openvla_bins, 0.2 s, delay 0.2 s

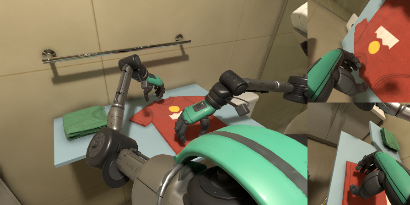R 130 120 589, 0 84 54, -99 5 -9, 40, tips 15 19 125, 21 74 125, 4 74 125, -12 75 122, -28 77 109. L -2 -24 787, -8 69 72, -90 26 -35, 40, tips 15 -19 125, 21 -74 125, 4 -74 126, -12 -75 122, -27 -77 109. Base. Camera 467, 0 -84 -54

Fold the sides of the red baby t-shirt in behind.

129 132 130 128 128 128 107 128 128 128 128 128 128 128 128 128 128 128 128 128 128 128 128 133 135 128 128 128 107 128 128 128 128 128 128 128 128 128 128 128 128 128 128 128 128 128 128
